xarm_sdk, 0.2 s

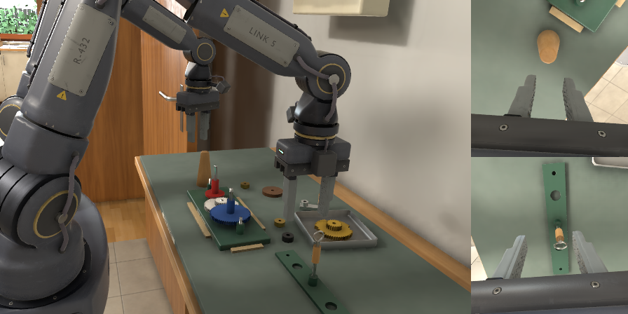R 477 -262 1033, 0 0 -100, 100 -8 0, 54. L 453 227 1027, 0 0 -100, -93 -37 0, 32. Base. Camera 106 -772 1330, 40 86 -32, 91 -40 5
right.set_servo_cartesian([476.6, -261.5, 1033.5, -179.9, -0.1, 85.6])
right.set_gripper_position(421)
left.set_servo_cartesian([452.8, 227.3, 1027.1, 179.8, -0.1, -68.5])
left.set_gripper_position(251)
base.move(0.0, 0.0, 0.0)

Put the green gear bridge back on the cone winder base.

right.set_servo_cartesian([484.1, -310.2, 1030.1, -180.0, 0.1, 85.6])
left.set_servo_cartesian([453.0, 227.2, 1027.0, 179.8, 0.0, -68.5])
